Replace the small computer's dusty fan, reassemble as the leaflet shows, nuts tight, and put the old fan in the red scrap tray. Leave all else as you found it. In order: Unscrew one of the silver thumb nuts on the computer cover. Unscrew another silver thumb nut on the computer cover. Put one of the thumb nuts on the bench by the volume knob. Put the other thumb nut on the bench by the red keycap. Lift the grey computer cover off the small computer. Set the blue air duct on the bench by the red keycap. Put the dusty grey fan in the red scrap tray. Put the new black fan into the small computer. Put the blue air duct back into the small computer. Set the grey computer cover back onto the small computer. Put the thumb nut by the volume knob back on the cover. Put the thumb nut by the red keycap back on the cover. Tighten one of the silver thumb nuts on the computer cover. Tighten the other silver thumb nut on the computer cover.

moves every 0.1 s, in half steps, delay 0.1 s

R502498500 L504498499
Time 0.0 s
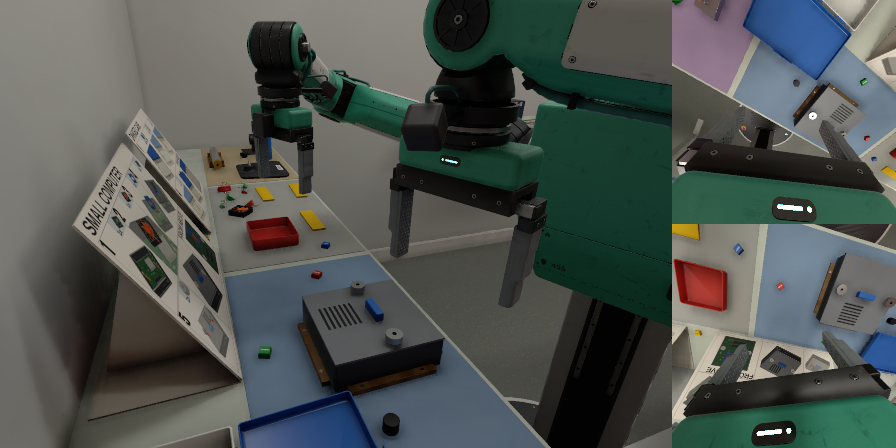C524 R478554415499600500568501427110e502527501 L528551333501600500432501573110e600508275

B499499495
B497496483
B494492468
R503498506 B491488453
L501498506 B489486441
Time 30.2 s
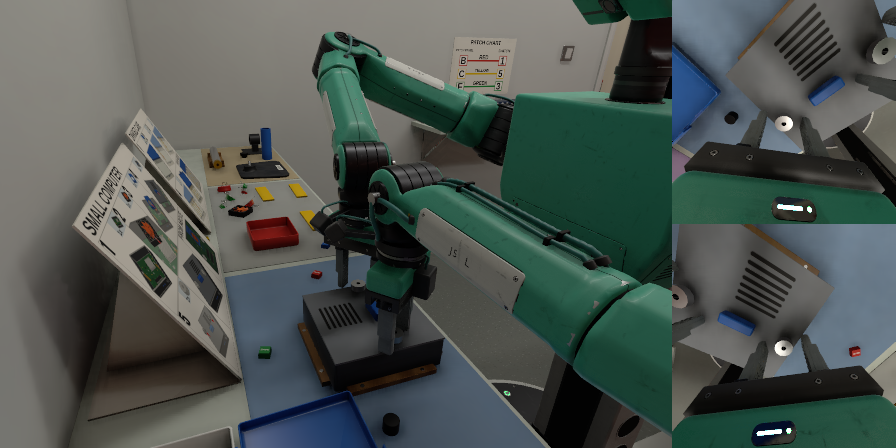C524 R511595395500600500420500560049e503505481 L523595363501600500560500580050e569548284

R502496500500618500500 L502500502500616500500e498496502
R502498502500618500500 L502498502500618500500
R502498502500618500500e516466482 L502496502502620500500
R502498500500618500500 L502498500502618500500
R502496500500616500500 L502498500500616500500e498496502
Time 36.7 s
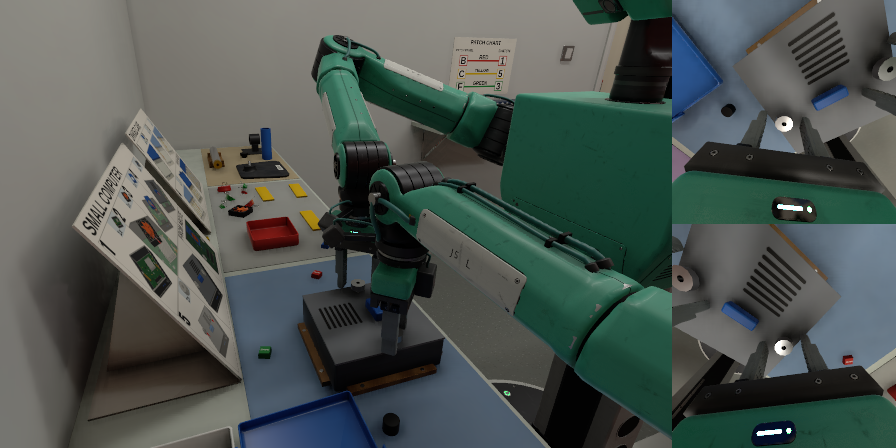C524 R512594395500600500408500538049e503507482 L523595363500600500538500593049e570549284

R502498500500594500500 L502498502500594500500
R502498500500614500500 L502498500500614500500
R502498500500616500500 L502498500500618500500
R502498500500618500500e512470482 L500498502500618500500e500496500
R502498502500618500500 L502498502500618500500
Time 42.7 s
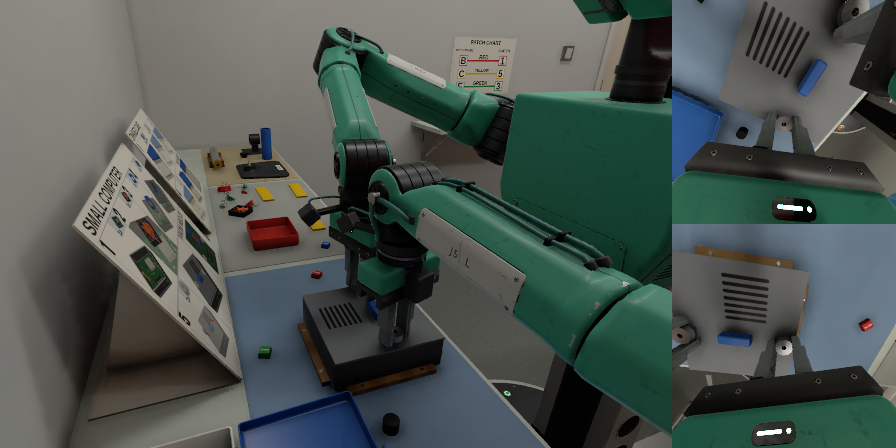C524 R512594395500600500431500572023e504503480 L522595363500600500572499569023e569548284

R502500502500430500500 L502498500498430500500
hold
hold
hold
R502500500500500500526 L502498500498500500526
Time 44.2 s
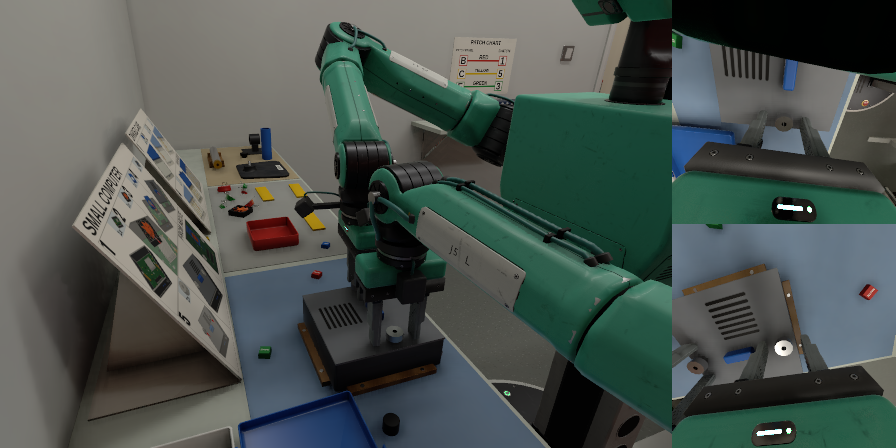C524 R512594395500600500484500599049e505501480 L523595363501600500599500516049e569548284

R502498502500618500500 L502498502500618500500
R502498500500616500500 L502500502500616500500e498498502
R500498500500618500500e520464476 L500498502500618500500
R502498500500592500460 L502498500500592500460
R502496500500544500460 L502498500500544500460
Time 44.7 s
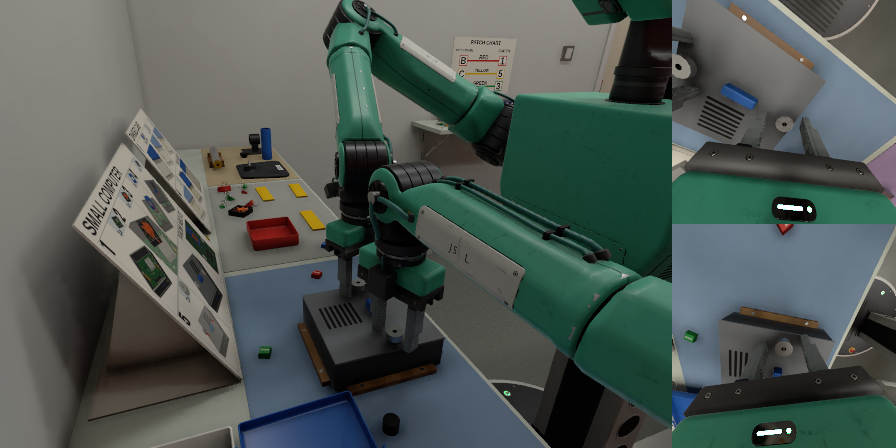C524 R512594395499600500584501555044e511489474 L522595363500600500555499416035e569546284

R502498502500510500460 L502500500500512500465
R502498502500500500476
hold
hold
R502498502500472500500 L500498500500472500500
R502498502500426500500 L500498500500426500500
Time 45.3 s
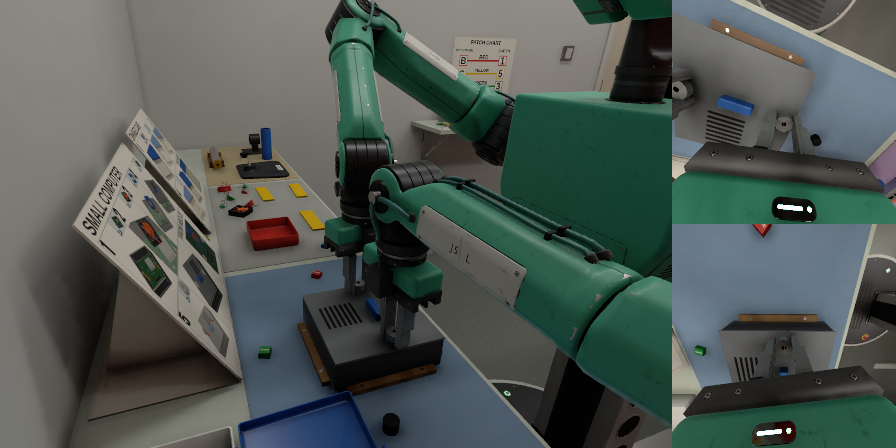C524 R512594395499600500586501550023e511489473 L523595363500600500550500414024e569547284

R502498502500394500500 L500498500500394500500
R502498502500384500500 L500498500500382502500e500498500
R502500502500382500500e482536514 L502498500500380502500
R502500502500382500500 L502498500500380500500
R502500502500380502500 L502498500500380500500
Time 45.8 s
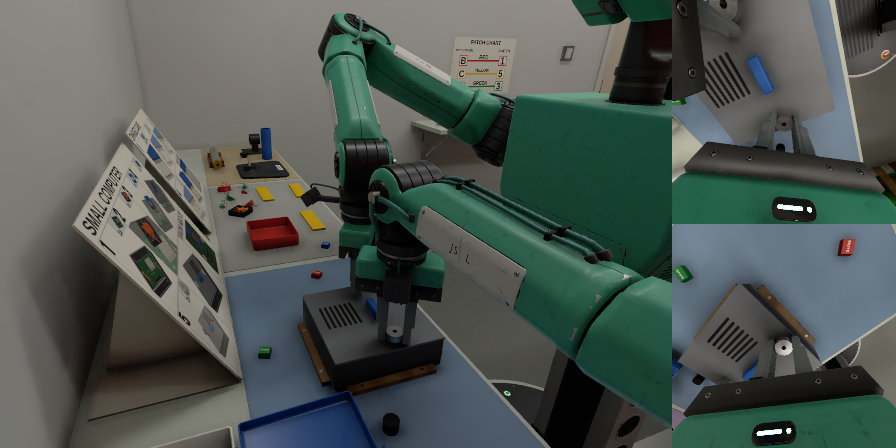C524 R512594395500600500513500599023e506498478 L523595363501600500599500487024e569547283

R502500502500382502500 L502498500498382502500
R502500502500382502500e488528508 L502498500498382500500
R502500502500384502500 L502498500498382500500
R502500500500408500500 L502498500498408502500
R502500500500456500500 L502498500498458500500
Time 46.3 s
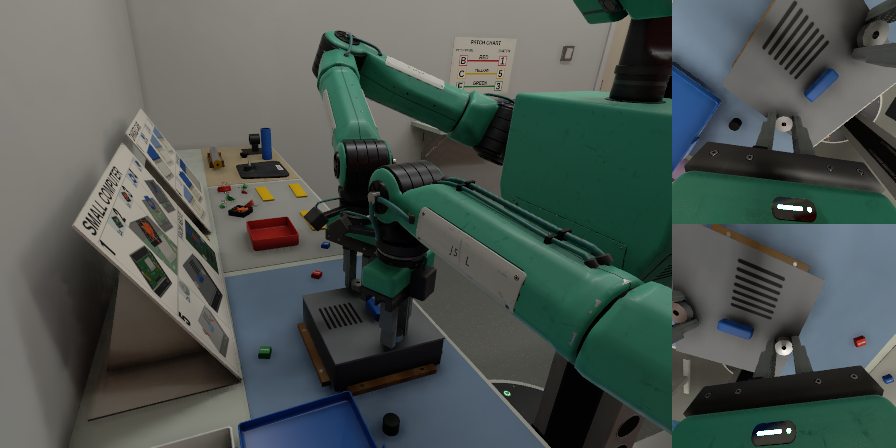C524 R512594395500600500412500547023e502507482 L522595363500600500547499588024e570548284

L502498500498490500500
hold
hold
R502500500500500500526 L502498500498500500526
hold
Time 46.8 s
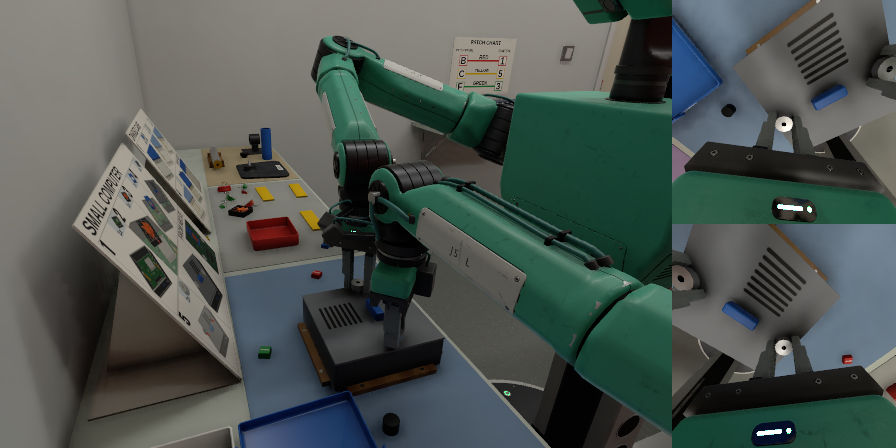C524 R512594395500600500407500537023e502507482 L522595363500600501538499593025e569548284

hold
hold
R502498502500528502500 L502498502500526500500
R502498502500574502500e508482492 L502498502500574500500e502496500
R502498500500606500500 L502500500500606500500
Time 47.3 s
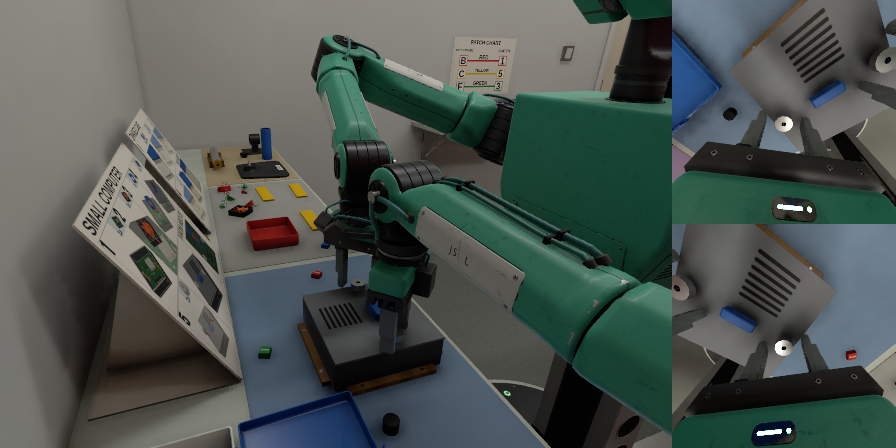C524 R512594395499600500420499560049e503505481 L522595363501600500560500580050e569548284

R502496500500616500500e510474488 L502498500500616500500
R502496500500618500500 L502498500500618500500
R502498500500616500500e512470484 L502498500500618500500
R502498500500618500500 L502500500500618500500
R502498500500618500500 L500498502502618500500e500496500
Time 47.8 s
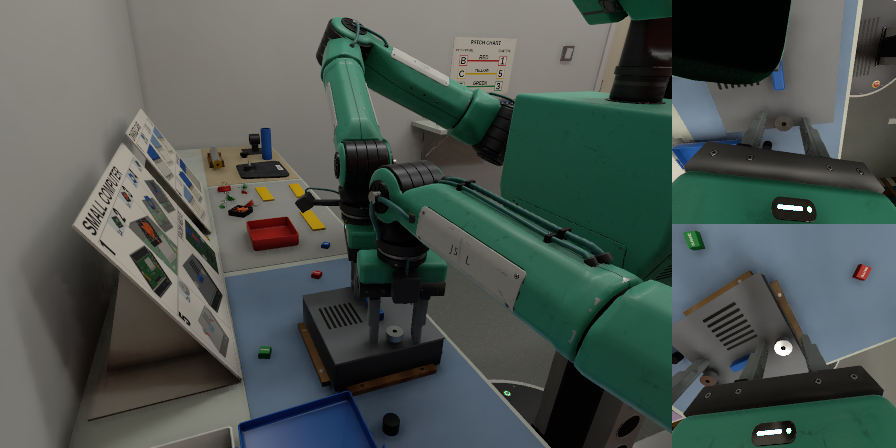C524 R512594395500600500506500600049e506499479 L523595363500600500600500493050e569548284

R502498500500618500500 L502498502502618500500
R500498502500618500500 L502498500500616500500
R502498502500590500460e516474482 L502498500500590500460
R502498500500544500460 L500498502500544500460
R502498500500512500460 L502498502500512502460
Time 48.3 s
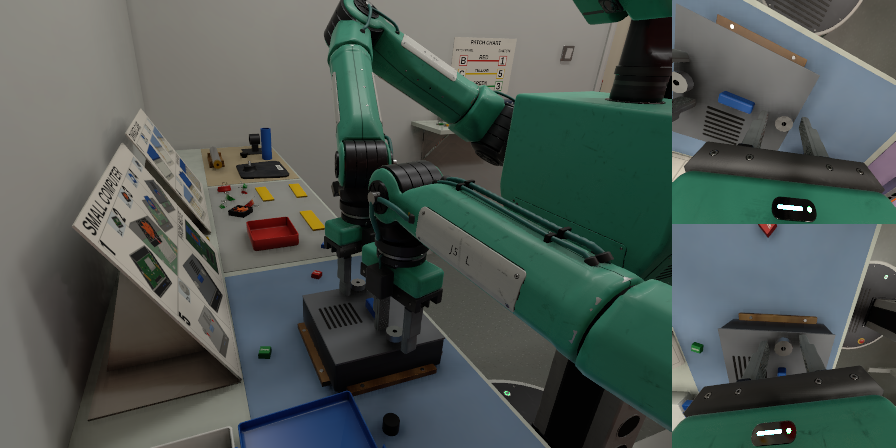C524 R512594395500600500586500552033e510490474 L522595363501600500552500415036e569547284

R502498502500500500476 L502498502500500502476
hold
L502498500500500500500
R502498502500472500500 L502498500500474500500
R502498502500426500500 L502498500500426500500e500496500
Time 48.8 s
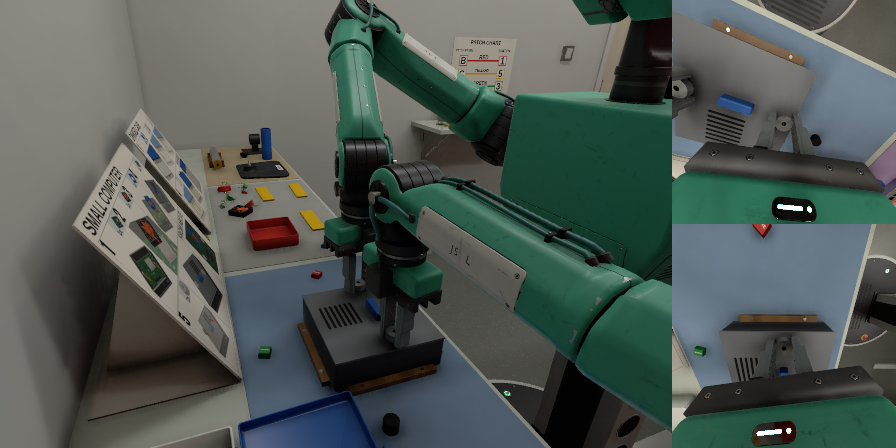C524 R512594395500600500582500557023e510490474 L522595363500600500557500418023e569547284

R502498502500394500500 L502498502500394500500
R502498502500384500500 L502498502500384500500
R502498502500382500500e482536514 L502498502500382500500
R502498502500382500500 L502498500498382500500
R502498502500382500500 L502498500498380500500
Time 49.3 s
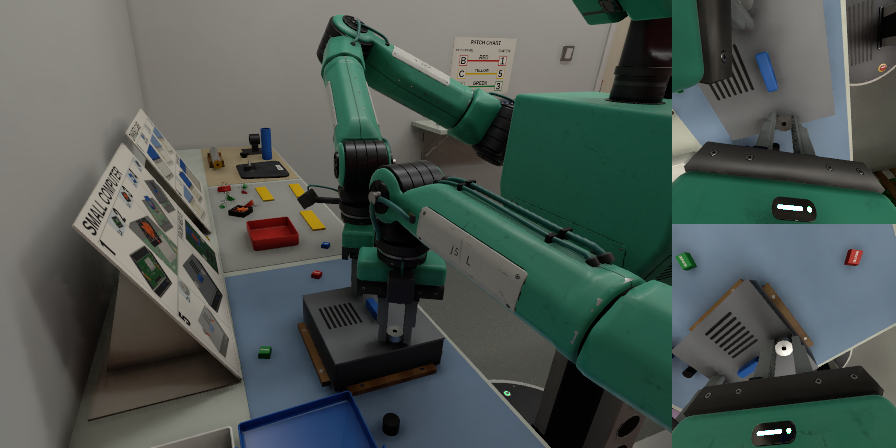C524 R512594395500600500501500600023e506498478 L523595363500600500600500499023e570547283

R502498502500382500500e486532510 L502498502500382500500e498500502
R502498502500382500500 L502498502500382500500
R502498502500382500500 L502498500498382500500
R502498502498408500500e492522508 L500498500498408500500
R502500502498456500500 L500498500500456500500
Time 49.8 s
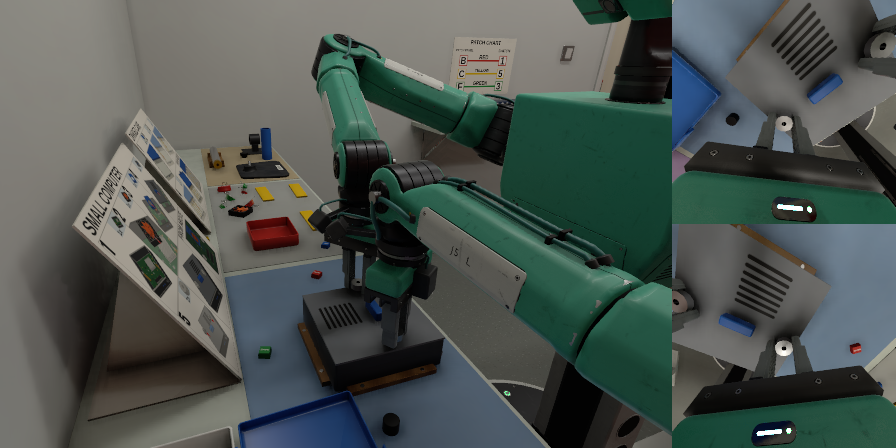C524 R511594395500600500412500547023e503506482 L523595363500600500547500588023e569548284

hold
R502500502500500500500
hold
hold
R502500502500500500526 L500498500500500500526
hold
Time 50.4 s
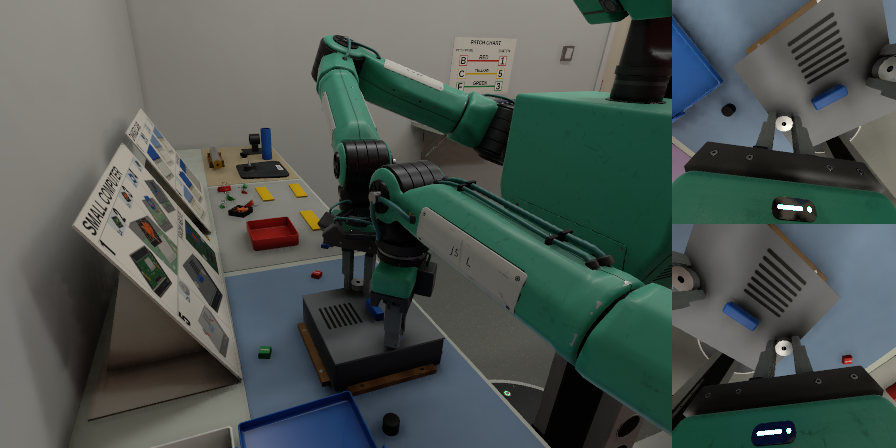C524 R511594395500600500407500537026e502507482 L523595363500600500537500593023e569548284

hold
hold
R504496500500528500500 L504498502500528500500
R502496500500574500500 L504498502500574500500e498494502
R502498500500606500500 L502500500500606500500
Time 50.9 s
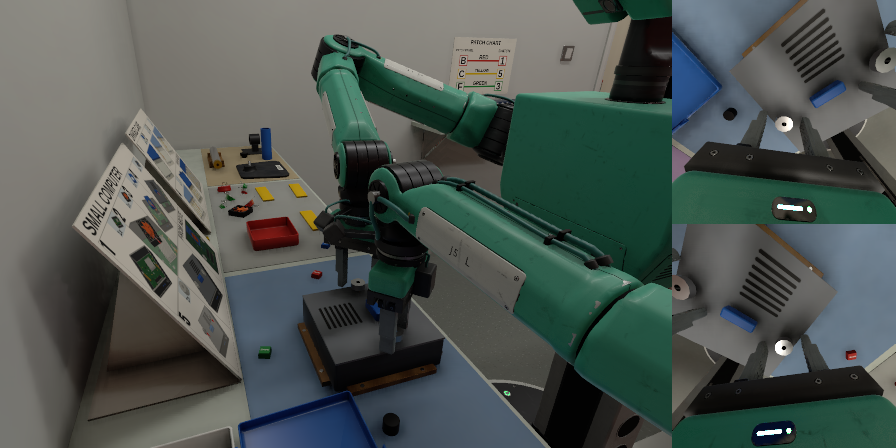C524 R512594395500600500414500551049e503507482 L523595363501600500551499586049e569548284

R502498500500618500500e510474488 L500498500500618502500
R502500500500618500500 L502498500500618500500
R502498500500618500500 L502498502500618500500
R502498502500618500500e514468482 L502498502500618500500e498496500
R502498502500616500500 L502498500500616500500
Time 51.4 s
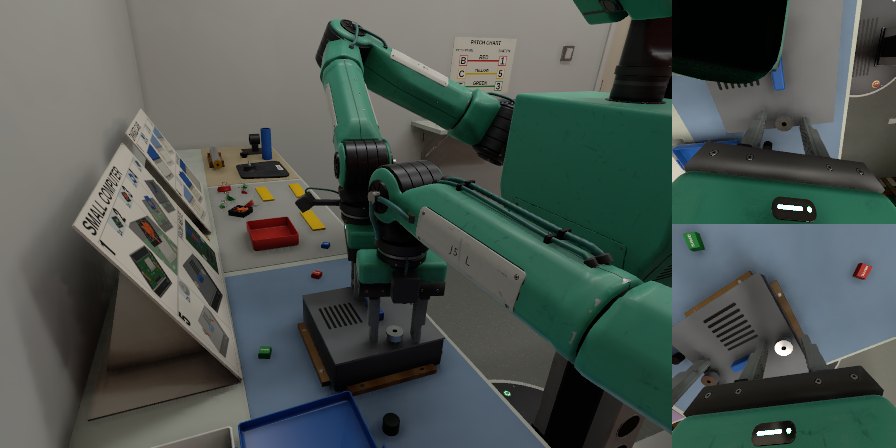C524 R512594395500600500507500600049e505500479 L522595363501600500600499493049e569548284

R502496500500618500500 L502498500500618500500
R502498500500616500500 L502500500500616500500
R500498500500590500460 L502498502500590500460e498496502
R502498500500544500460 L502498502500544500460
R502498502500512500460 L500498502500512502465
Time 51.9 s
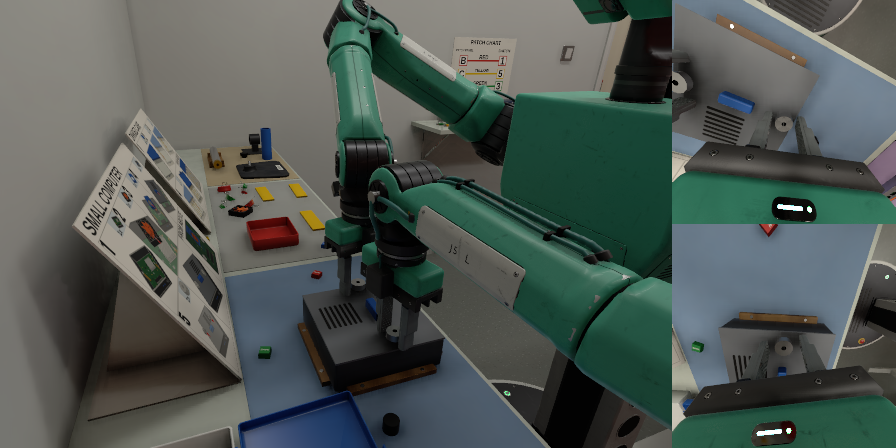C524 R512594395499600500586501552033e510491475 L523595363501600500552499415025e569547284

R502498502500500500476
hold
hold
R502498502500472500500 L502500500500472500500
R502498502500426500500e488524508 L502500500500426500500
R502498502500394500500 L502500500500394500500
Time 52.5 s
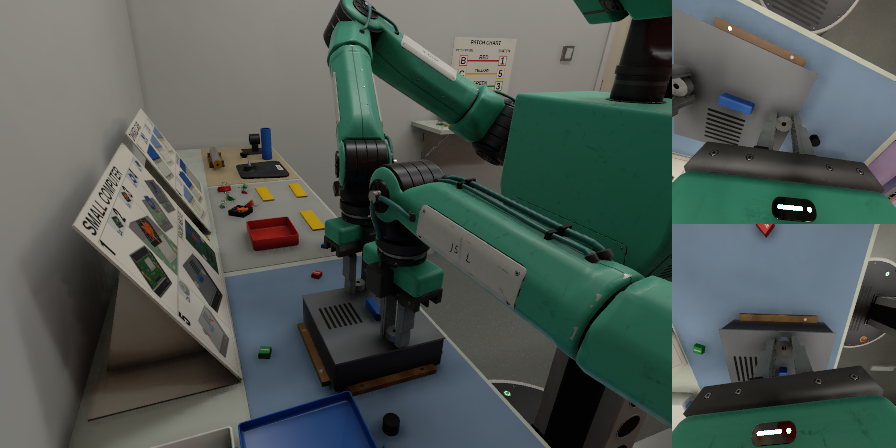C524 R512594395500600500577501563023e509492476 L523595363500600500563500422022e569547284

R502498502500382500500 L500500500500382500500e500502500
R502498502500382500500 L500500500500382500500
R502498502500384502500 L502500500500380502500
R502500502500384502500e486532510 L502500500498380502500
R502500500500382500500 L502500502500382500500
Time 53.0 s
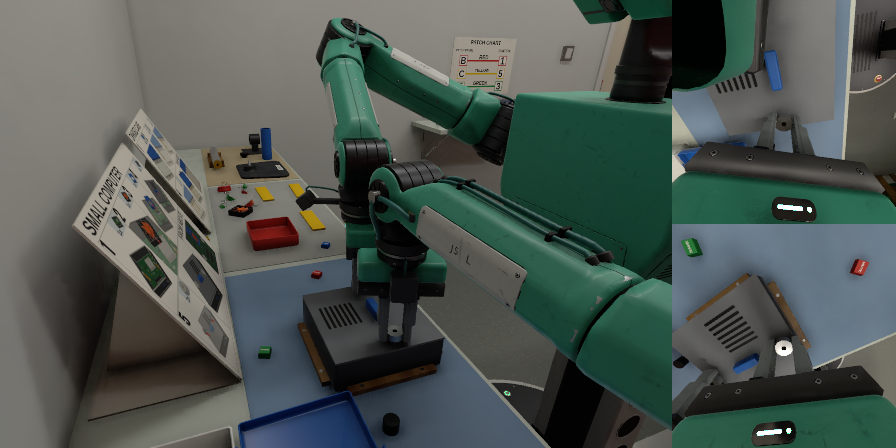C524 R512594395500600500490500600023e505500479 L523595363500600500600500510022e570547283

R502498500500382500500 L502500502500382500500e498500502
R502498502500382500500 L500500500500382500500
R502494502500408500500e494518506 L500494500500408500500
R502486500500456500500 L502486500500456500500
R502484500 L502482500
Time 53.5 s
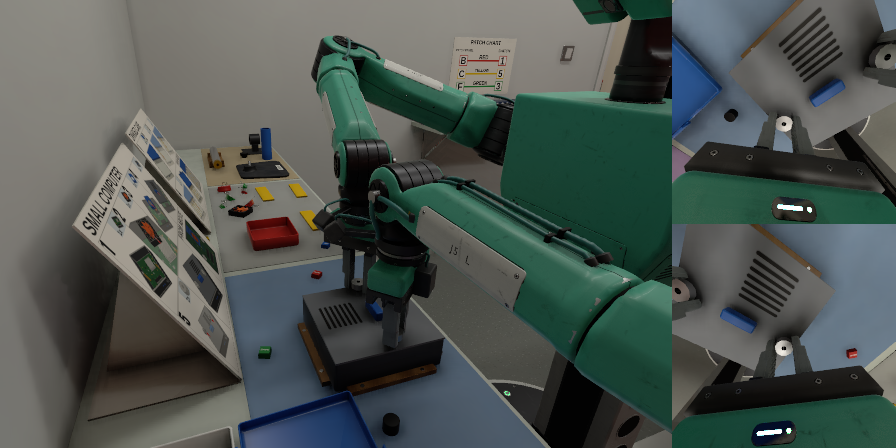C524 R512594395500600500409500542023e502507482 L522595363501600500542500591022e569548284

R502490502
hold
R502498500
hold
hold
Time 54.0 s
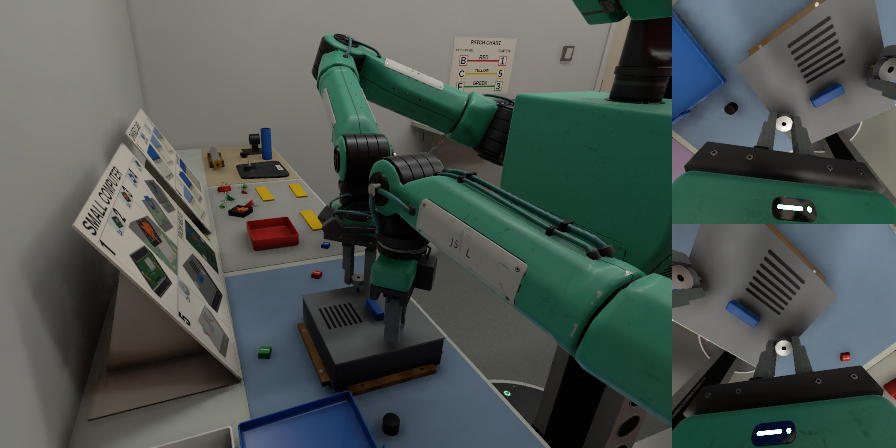C524 R512592395500600500407500538023e503506483 L522593363500600500538500593022e569547284

L506482496
R500496502 L512468486
R498482512 L528474462
R494468530 L542490438
R484474560 L550506428
R473496586 L548520432e570508452
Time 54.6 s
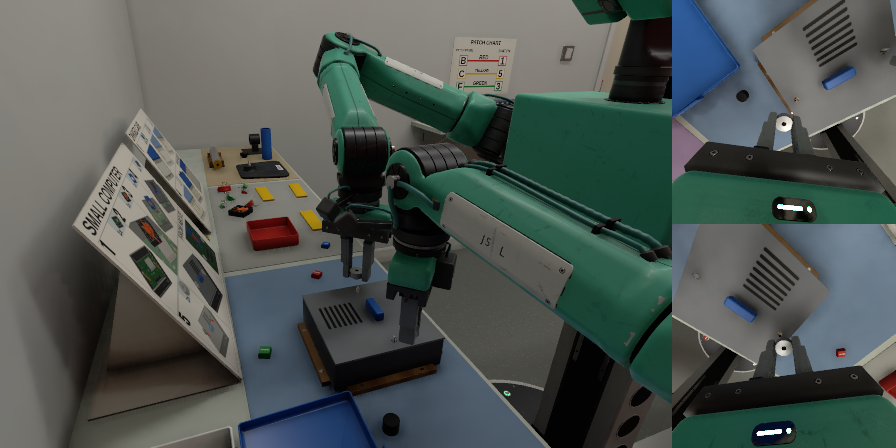C524 R510588399500600500407500538023e505505491 L529588353500600500538500593022e581546274

R473532586 L532548456e554520464
R480562568e504536552 L516572478e530534484
R490578538e492536518 L506572492e510536494
R496574512e486530492 L502556498
R502558500e486528486 L502540500
